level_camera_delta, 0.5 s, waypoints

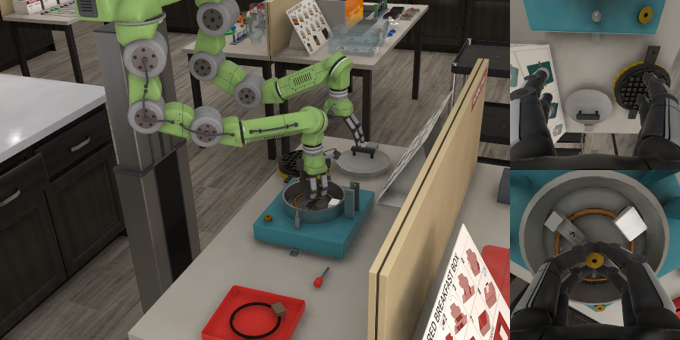R 115 979 1621, 0 100 0, 36 0 -93, 0, tips 19 -7 147, 18 7 147, -18 8 147, -18 -10 147. L 217 891 1827, 0 100 0, -90 0 44, 126, tips 18 74 146, 18 -74 147, -18 -74 146, -18 74 146. Base. Camera 1092, -3 48 88, 100 7 0

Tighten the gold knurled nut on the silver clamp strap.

R500500500500635500500t500538471i500452456m500450454r500551456 L500500500t500499500i500500500m500500500r500500500 B500500500
